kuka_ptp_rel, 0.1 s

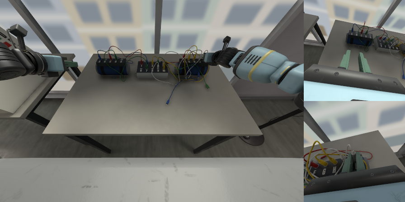R joints 113 39 -104 62 42 -24 -119, 807 -356 939, 88 0 -48, 0 -100 0, 12. L joints 146 75 -118 124 52 -50 -120, 566 345 1047, 81 -8 -58, -9 -100 0, 25. Torso joints 407. Base. Head 0 54. Camera 185 0 1303, 59 0 -81, 0 -100 0

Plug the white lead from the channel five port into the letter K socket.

R: PTP_REL {A1 -0.66, A2 -0.30, A3 0.19, A4 -0.65, A5 -0.55, A6 0.44, A7 0.33}
R: GRIP(0.4)
L: PTP_REL {A1 -0.03, A2 -0.10, A3 0.00, A4 -0.08, A5 0.00, A6 0.02, A7 0.03}
